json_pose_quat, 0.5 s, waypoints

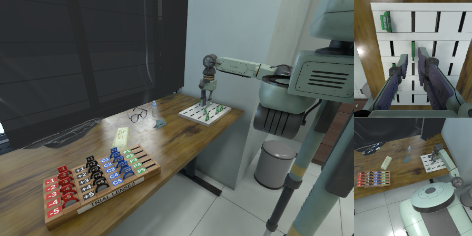R 598 -354 89, 0 0 -100, 99 -10 0, 18. Base. Camera 237 523 451, 49 -75 -44, -83 -55 2
{"arm": {"position": [0.598, -0.354, 0.089], "rotation": [0.002, -0.743, -0.669, -0.001], "gripper": 0.018}, "base": [0.000, 0.000, 0.000]}

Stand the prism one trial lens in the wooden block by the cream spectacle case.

{"arm": {"position": [0.598, -0.353, 0.071], "rotation": [0.001, -0.743, -0.669, -0.001]}}
